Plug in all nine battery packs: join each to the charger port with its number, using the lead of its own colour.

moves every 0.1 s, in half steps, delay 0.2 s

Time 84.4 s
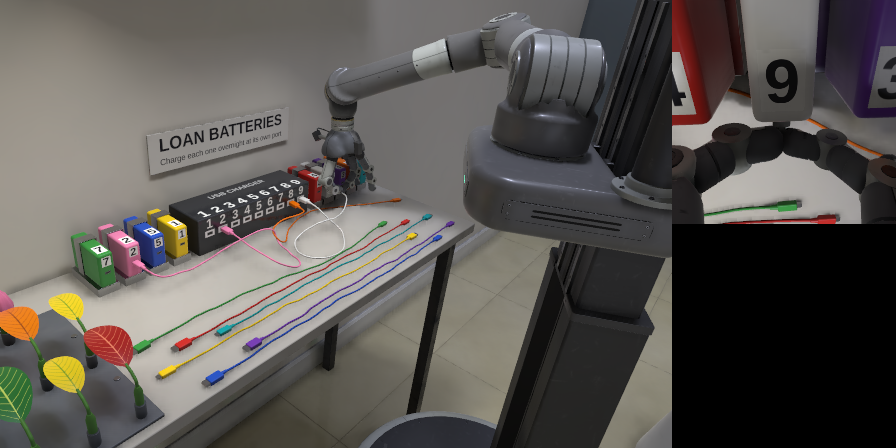C528 R513641571507600499570496571000t500488659i530595676m500507662r470594676e595533544

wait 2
R502500502t500522483i500503499m500466471r500503499
R500500502t500509491i500510495m500483485r500515493
Rt500494498i500518490m500506496r500519490
R502496502t500488500i500517490m500515498r500521487
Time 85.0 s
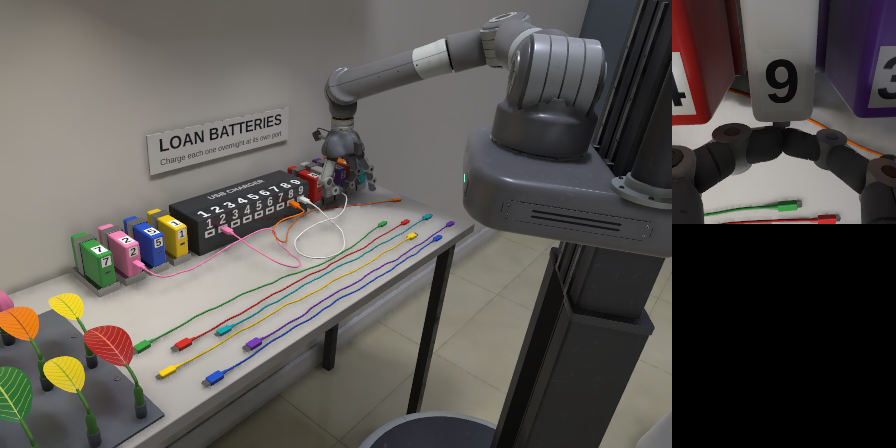C528 R513641571507600499570496571000t500488659i530597675m500507662r470596675e595533544

R506480496500498500500t500487501i500513491m500517500r500515489
R514462489500500500500t500491500i500510493m500511501r500511491
R526448489500512500500t500497500i500513490m500504501e534462493
R536446495500526500500t500500499i500508493m500500501r500505496
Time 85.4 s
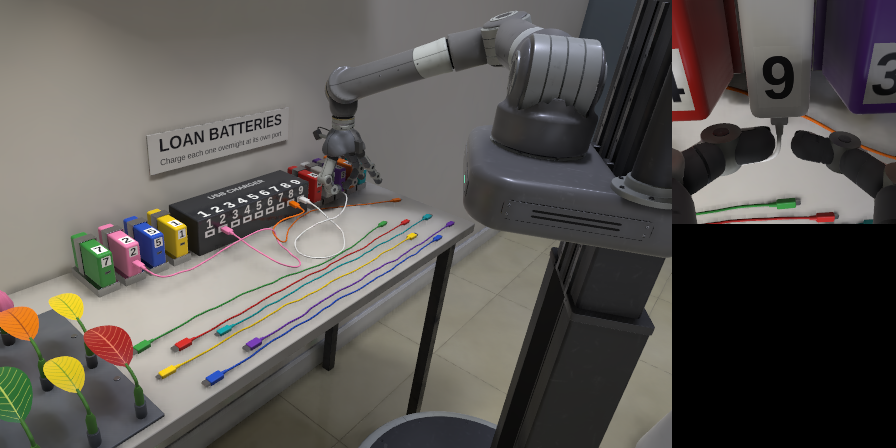C528 R514640571507600499570496571016t500479658i530614666m500518659r470619662e596532544

R542466504500538500500i500503497m500499500
R541488514500548500500i500502498m500499500r500501499
R539500519500552500500i500503497e522484493
R539500521502552498500i500505496e520486493
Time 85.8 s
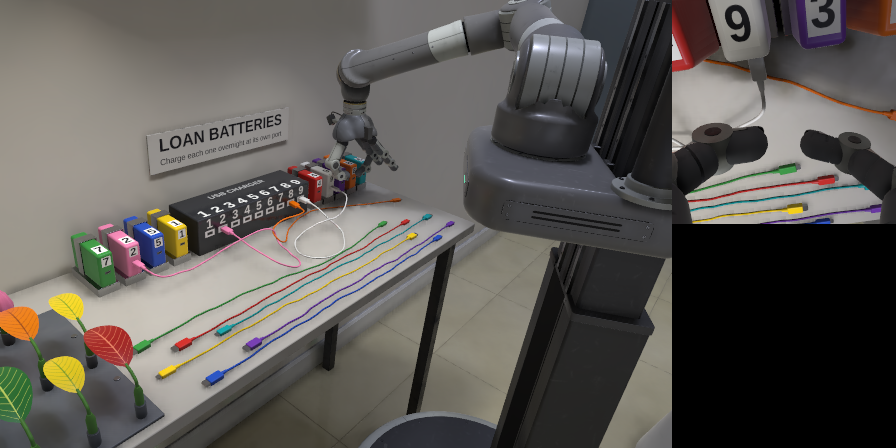C528 R523630571506600499584495554022t500476657i530621660m500522660r470625657e605521541

R539500519502550498500
R537500517502550500500i500503497
R539500519502550500500
R541500518502550498500e514486493
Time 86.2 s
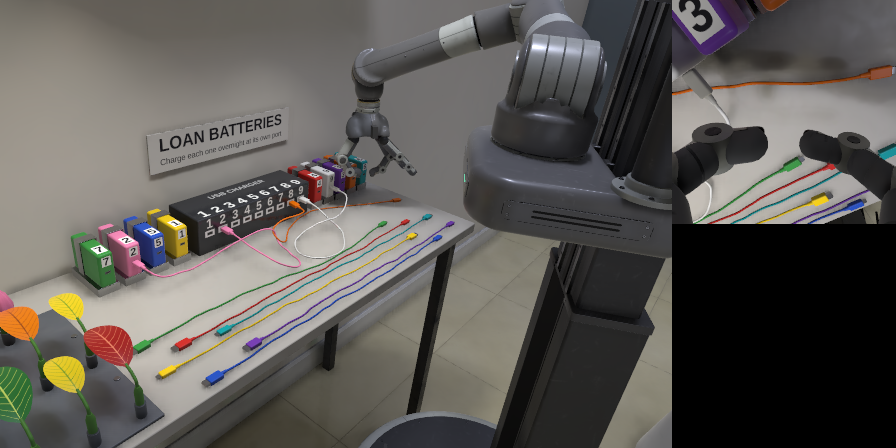C528 R531630575506600498598495517022t500476657i530625657m500522660r470625657e609517540

R539500519502552498500e514488493
R539500519502552498500
R539498519502550500500
R537500519500550498500
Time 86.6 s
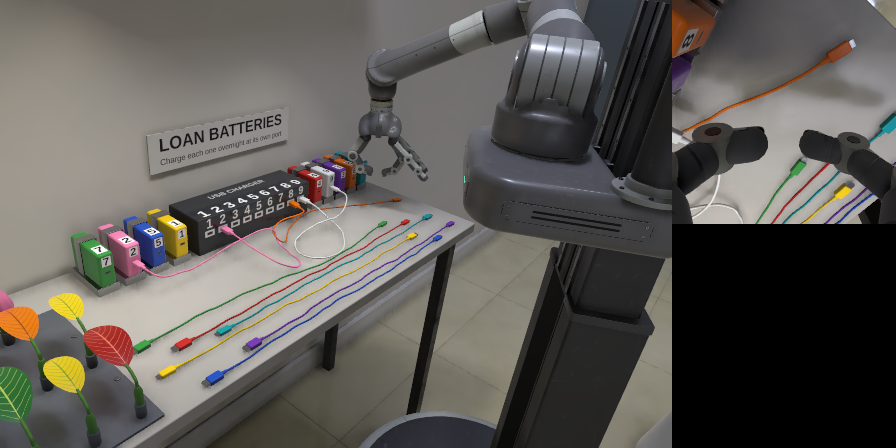C528 R539630579506600497597494477022t500476657i530625656m500522660r470625657e612513538

R535506519500548498500i500499501e506492496
R531516515500542498500e508502498
R524526511500530498500e504512502
R512532506500516500500
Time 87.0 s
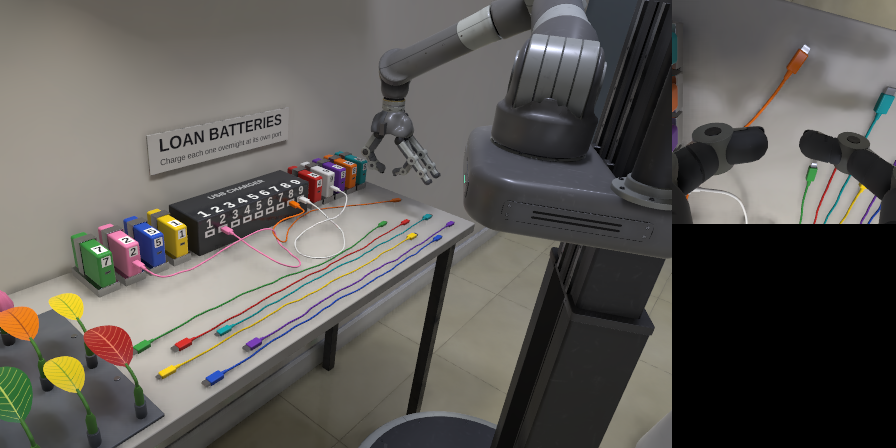C528 R547631583505600495581493442022t500476657i530625657m500522660r470625657e613511537

R502524502502506500500
hold
hold
hold
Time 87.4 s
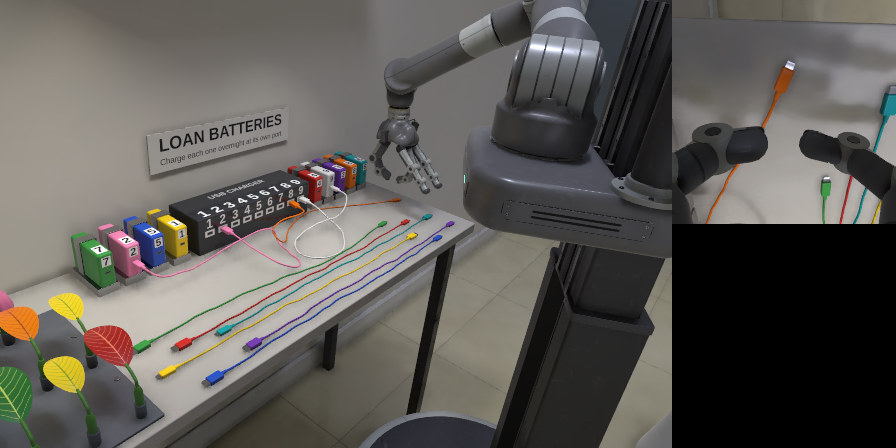C528 R550636584505600495574493433022t500476657i530624657m500522660r470625657e613514538

R502502500500506500500
R502504500500514500500
R500506502500522500500
R500506502500526500500
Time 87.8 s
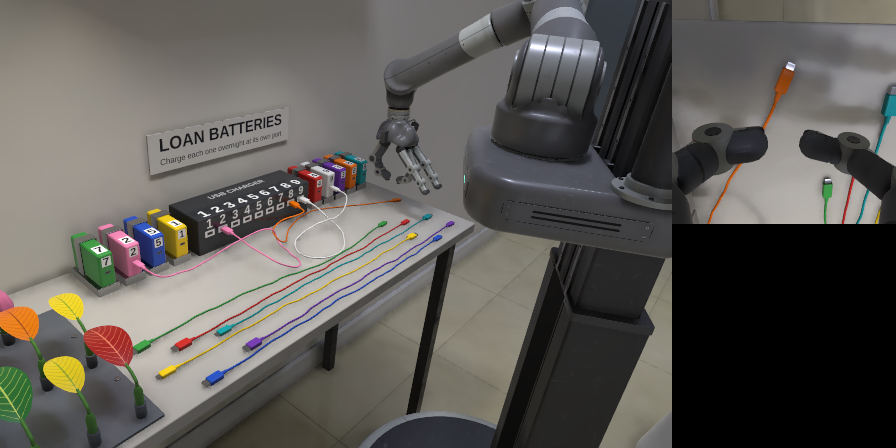C528 R550636584505600495572493431022t500476657i530624657m500522660r470625657e613514538

R500508502500526500500
R500510502500526500500
R500520502500524500500
R502534502500522500500e498524506
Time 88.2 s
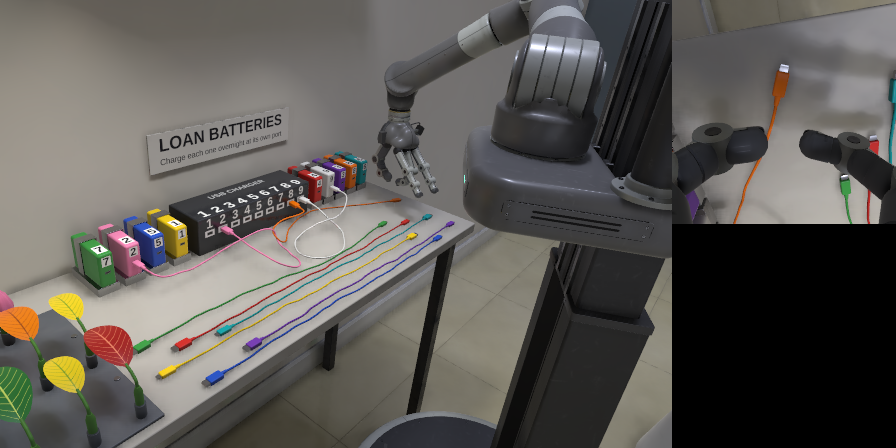C528 R550638585504600494557493418022t500476657i530624657m500522660r470625657e611513538

R502548500
R500556500500504500500
R498548500
R500534498
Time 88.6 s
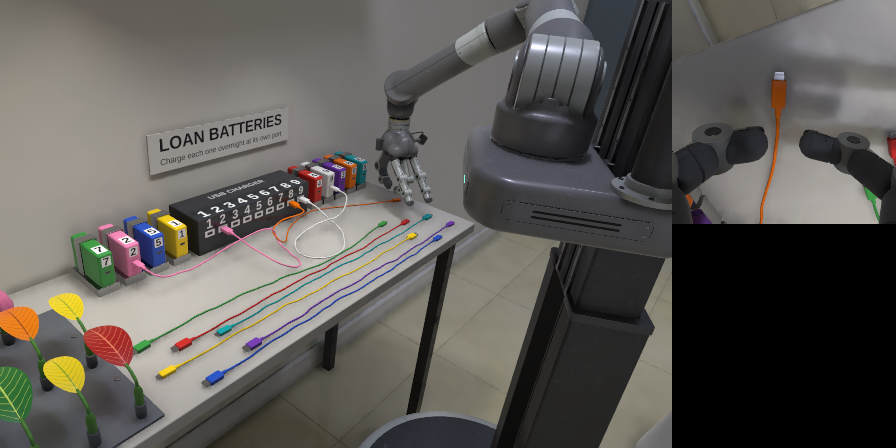C528 R550646585503600493546493412022t500476657i530624657m500522660r470625657e610520540

R502516500
hold
R500500500t500500501
hold
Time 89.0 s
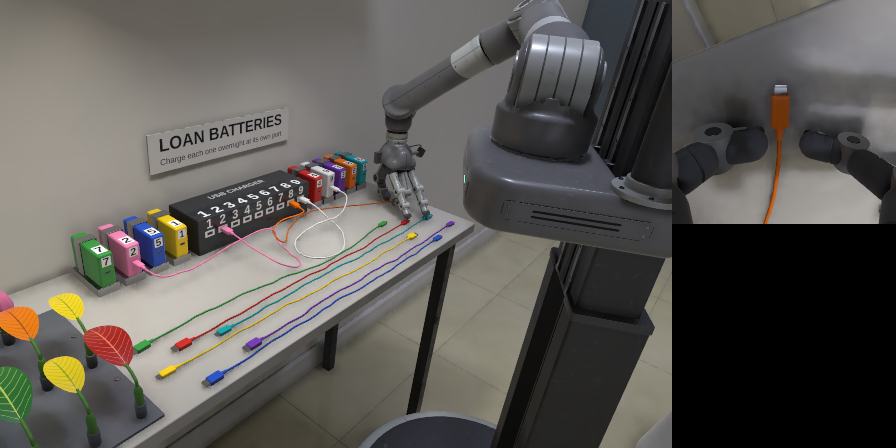C528 R550653585503600494546493412022t500476657i530624657m500522660r470625657e609523541

Rt500504501m500496500
Rt500505500m500495500
Rm500495500
Rt500504500m500495500
Rm500495500
